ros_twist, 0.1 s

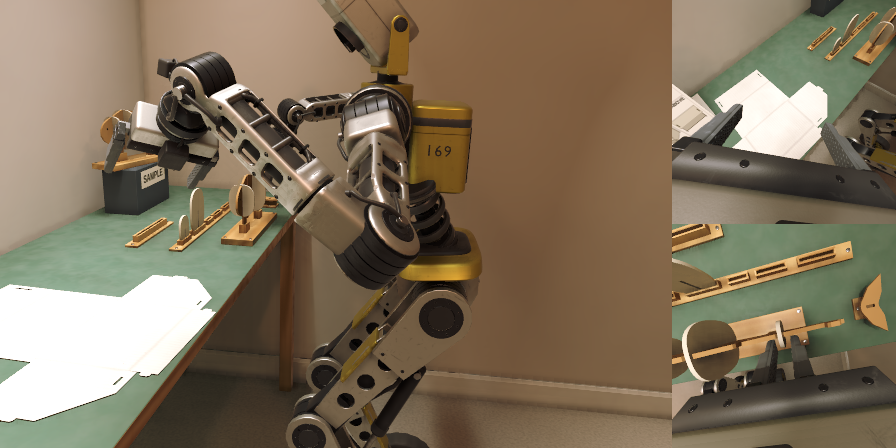R 371 -352 111, 33 0 -94, 0 -100 0, 20. L 363 368 276, 57 -50 -65, -79 -55 -27, 110. Base. Camera -3 1155 443, 11 -95 -28, -99 -13 4

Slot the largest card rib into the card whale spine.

right_twist: {linear: {x: 0.002, y: -0.002, z: 0.085}, angular: {x: 0.00, y: 0.00, z: 0.00}}
right_gripper: {position: 0.020}
left_twist: {linear: {x: 0.000, y: 0.000, z: 0.000}, angular: {x: 0.00, y: 0.00, z: 0.00}}
left_gripper: {position: 0.110}
cmd_vel: {linear: {x: 0.000, y: 0.000}, angular: {z: 0.00}}
